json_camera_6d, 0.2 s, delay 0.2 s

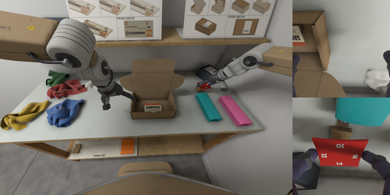R 393 -84 661, -9 24 97, -98 14 -13, 68, tips 0 -45 146, 0 40 147. L -133 16 484, 6 41 91, -100 8 3, 126, tips 0 74 146, 0 -74 147. Base. Head -3 49. Camera 1313, 0 -66 -76
{"right": {"position": [0.393, -0.084, 0.661], "rotation": [0.167, 0.961, -0.220, -0.982, 0.141, -0.129], "gripper": 0.068, "thumb": [0.000, -0.045, 0.146], "index": [0.000, 0.040, 0.147]}, "left": {"position": [-0.133, 0.016, 0.484], "rotation": [0.061, 0.907, -0.417, -0.997, 0.078, 0.025], "gripper": 0.126, "thumb": [0.000, 0.074, 0.146], "index": [0.000, -0.074, 0.147]}, "base": [0.000, 0.000, 0.000], "head": [-0.051, 0.852]}

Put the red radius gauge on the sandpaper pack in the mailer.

{"right": {"position": [0.331, -0.058, 0.600], "rotation": [0.121, 0.965, -0.234, -0.990, 0.101, -0.097], "gripper": 0.065, "thumb": [0.000, -0.044, 0.146], "index": [0.000, 0.038, 0.147]}, "left": {"position": [-0.134, 0.016, 0.484], "rotation": [0.061, 0.907, -0.417, -0.996, 0.080, 0.026], "gripper": 0.126, "thumb": [0.000, 0.074, 0.146], "index": [0.000, -0.074, 0.146]}, "base": [0.000, 0.000, 0.000], "head": [-0.051, 0.852]}
